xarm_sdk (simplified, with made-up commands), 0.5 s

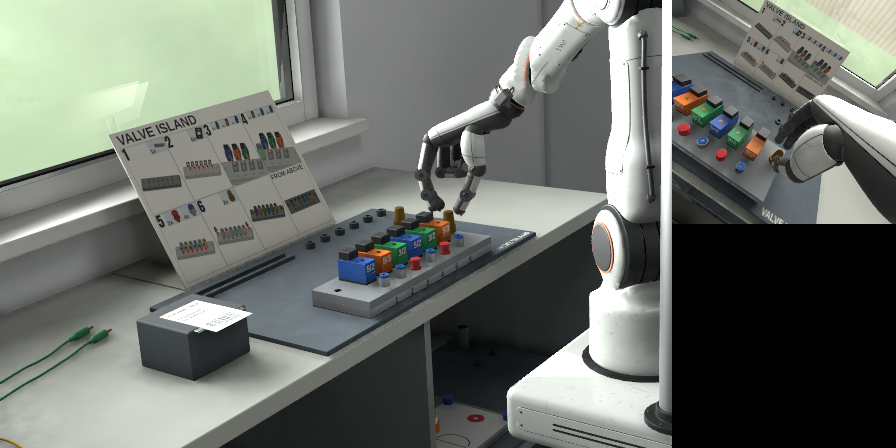R 505 -182 96, 6 18 -98, 99 13 8, 23, tips 21 44 177, 33 89 178, 9 89 178, -14 57 94, -31 55 85. Base. Camera -564 1422 656, 61 -74 -29, -78 -62 -8
arm.set_servo_cartesian([505.2, -181.6, 95.5, 175.2, -9.9, 98.5])
arm.set_gripper_position(146)
arm.move_thumb(21.2, 44.3, 176.5)
arm.move_index(33.5, 89.1, 177.6)
arm.move_middle(9.1, 89.0, 177.9)
arm.move_ring(-13.9, 57.1, 93.9)
arm.move_little(-30.6, 55.1, 84.5)
base.move(0.0, 0.0, 0.0)

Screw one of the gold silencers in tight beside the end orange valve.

arm.set_servo_cartesian([504.7, -182.9, 79.0, 170.3, -7.1, 128.4])
arm.set_gripper_position(88)
arm.move_thumb(21.3, 49.3, 176.5)
arm.move_index(33.5, 85.2, 177.6)
arm.move_middle(9.1, 84.0, 177.9)
arm.move_ring(-13.9, 57.2, 93.2)
arm.move_little(-30.3, 55.0, 84.5)
base.move(0.0, -0.1, 0.0)
